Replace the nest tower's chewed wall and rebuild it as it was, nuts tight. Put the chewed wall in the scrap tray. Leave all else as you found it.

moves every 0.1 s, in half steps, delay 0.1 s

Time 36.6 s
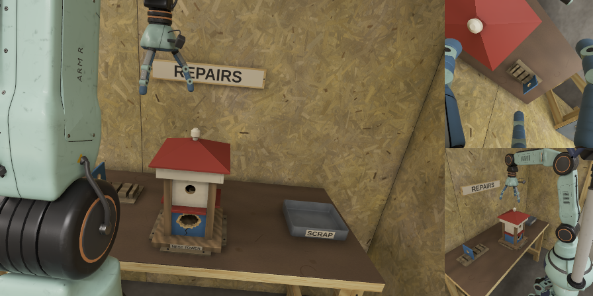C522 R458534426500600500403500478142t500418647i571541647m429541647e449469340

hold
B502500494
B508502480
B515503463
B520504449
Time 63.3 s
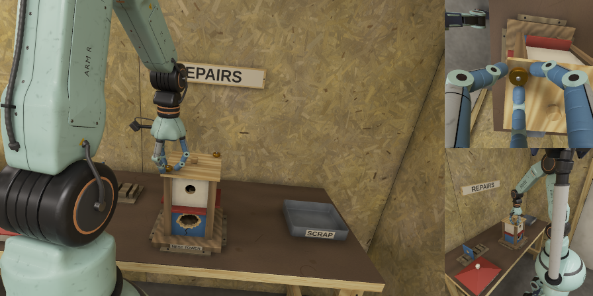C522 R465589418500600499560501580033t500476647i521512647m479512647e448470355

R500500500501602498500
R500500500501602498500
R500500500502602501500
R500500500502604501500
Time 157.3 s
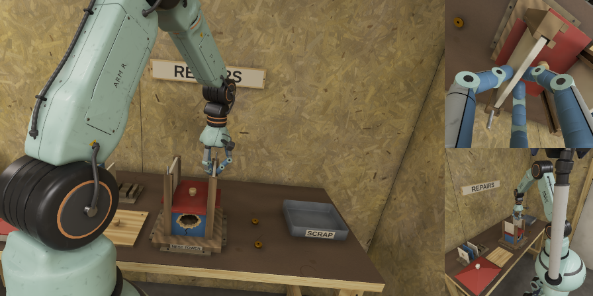C522 R497597434500600500400500503012t500483646i509506647m488508647e463480375

Rt500510496i489493492m513492493
Rt500515493i483489487m519489488
R500496500t500515492i484489488m516490489
R500478500t500516492m516490489
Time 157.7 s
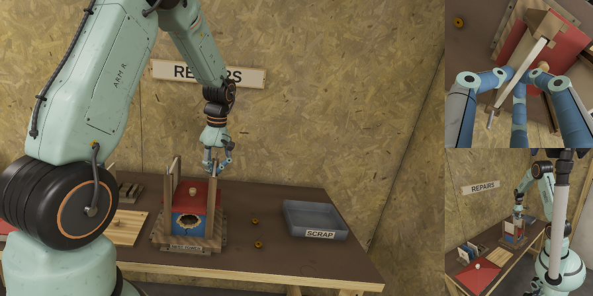C522 R497597434500600500400500503004t500485646i505505645m493505644e463480375

R500456500
R500434500
R500418500
R498412499
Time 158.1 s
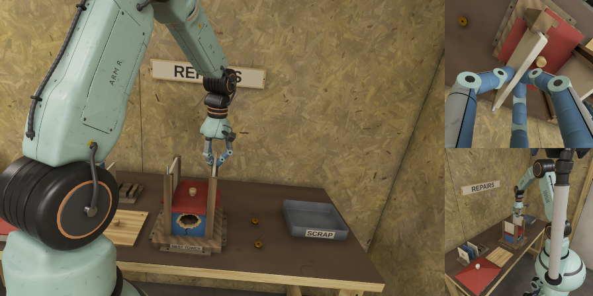C522 R497586434500600500400500503004t500485646i505505645m494505644e460476369

R498414499
R500418500
R496426503
R479448510
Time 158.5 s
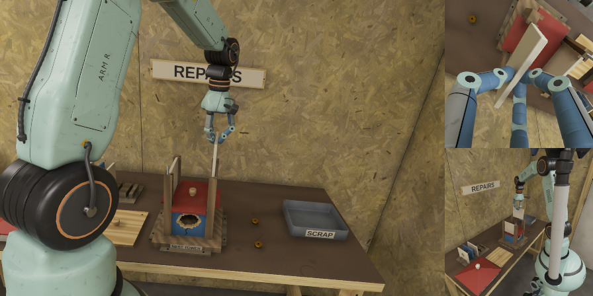C522 R497567434500600500400500502004t500485646i505505645m494505644e456473363

R458470521
R427488537
R404496547500500500500
R392500552501500498500
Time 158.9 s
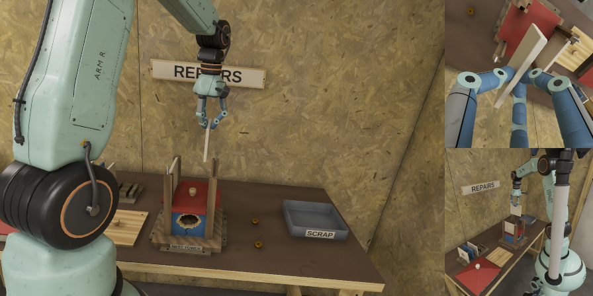C522 R485561440500600500400500503004t500485646i505505645m494505644e453473364

R389504553
R389508553
R392510552500500500500
R391514554
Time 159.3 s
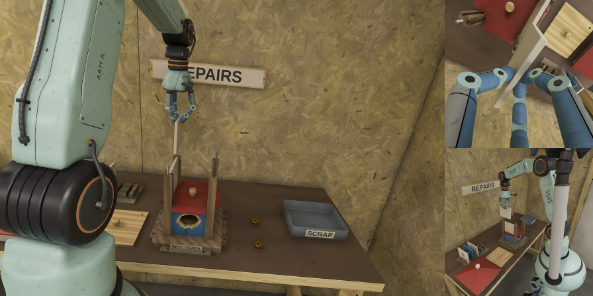C522 R461562451502600500400502502004t500485646i505505645m494505644e447475370

R389518553
R389524553
R392528552
R396536550500500500500
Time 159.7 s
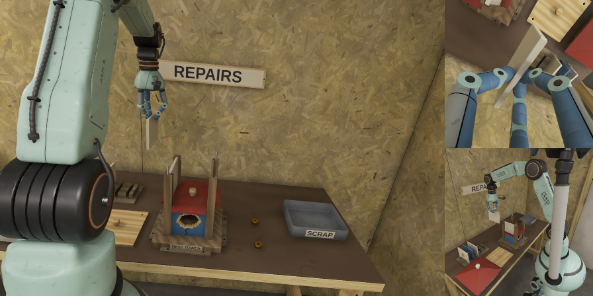C522 R436567463502600499400502502004t500485646i505505645m494505644e440482381

R397544551i484489487
R403556549
R410568544503500499500
R425586536i484489488
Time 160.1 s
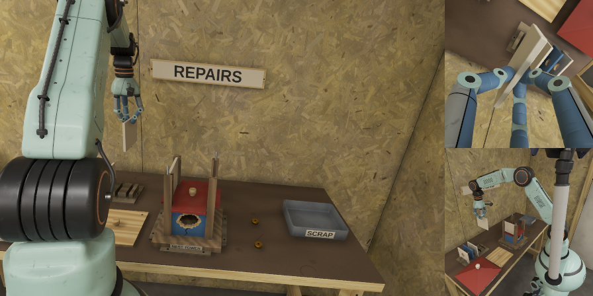C522 R412579474504600499400504502004t500485646i505505645m494505644e431493394

R442598529
R466600518
R486592509
R497580501
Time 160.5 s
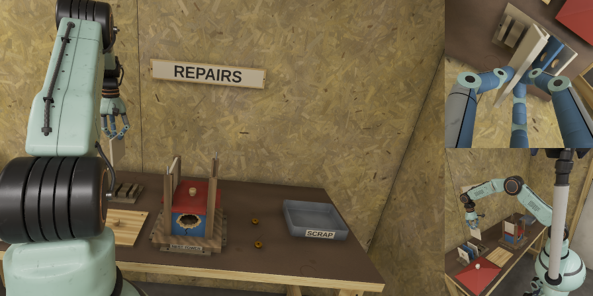C522 R403598479504600500400504503004t500485646i505505645m494505644e425504402

R502568501
R502564501
R500564500500500500500
R500556500
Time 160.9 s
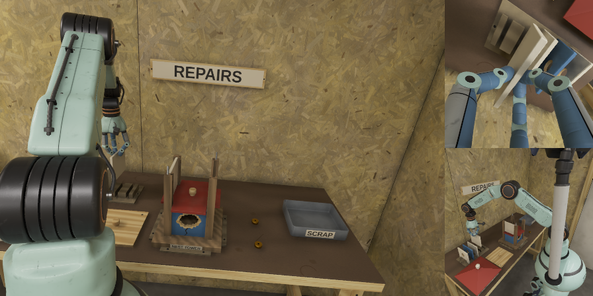C522 R403614479503600500400503503004t500485646i505505645m494505644e424510407

R500544500
R501526498
hold
hold
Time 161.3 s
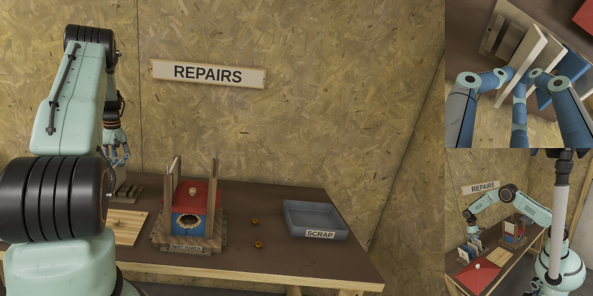C522 R403622479504600500400504503004t500485646i505505645m494505644e423513408

hold
R500506500501500498500
R498512499503500499500
R498514499
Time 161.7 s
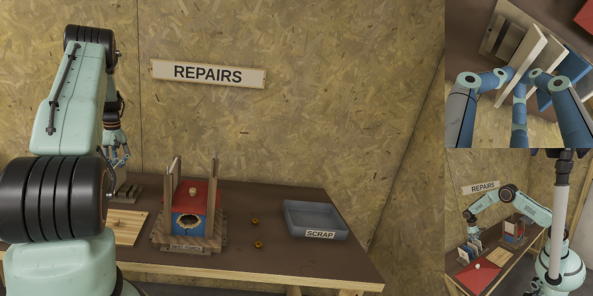C522 R403623479504600501400504503004t500485646i505505645m494505644e423514408

R500514500
R500520500
R500524500
R500522500
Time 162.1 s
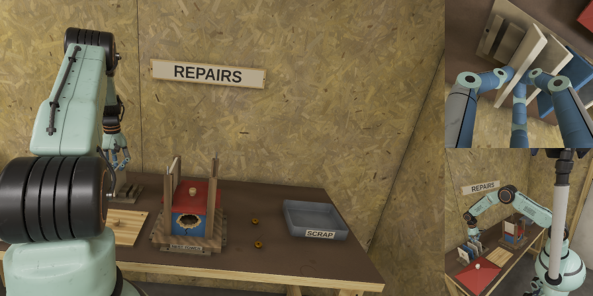C522 R403628479504600501400504503004t500485646i505505645m494505644e423516409

R500516500
R500510500
hold
hold
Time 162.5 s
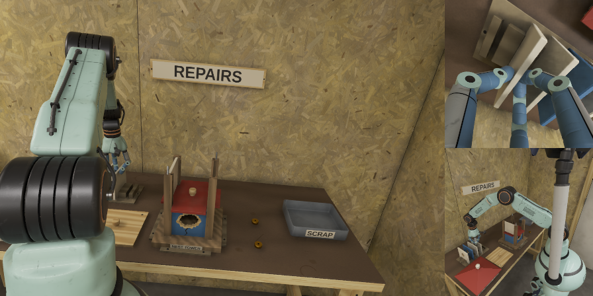C522 R403629479504600501400504503006t500484647i506505645m493505645e423517410

Rt500511494i488492491m512492492
Rt500504499i496497498m504497498
Rt500499500i501500500m499501500
Rt500497500i503501500m497502500
Rt500496500i504502500m496502500
Rt500489500i514507501m489506501
Ri515507501m489506502
Rt500496500i511505501m491504502
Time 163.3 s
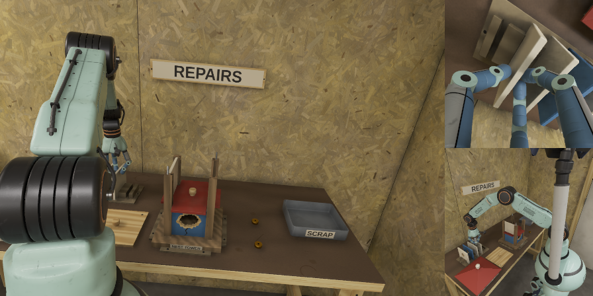C522 R403630479504600501400504503022t500476647i514509646m486509645e423517410

Rt500501500m495502501
hold
R500496500m498501500
R500476500
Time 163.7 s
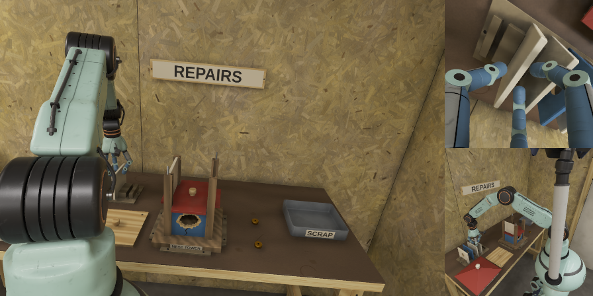C522 R403630479504600501400504503033t500475647i521513646m479512647e423517410

R501452498
R507420495
R515396488
R533390474
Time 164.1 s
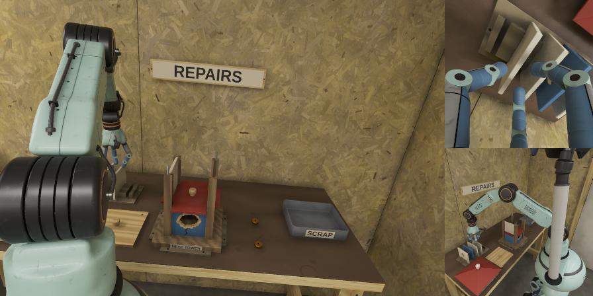C522 R404616478504600501400504503034t500475647i521513646m478513646e425507404

R553398462499500502500
R572416452
R585432440497500501500
R594450431497500501500
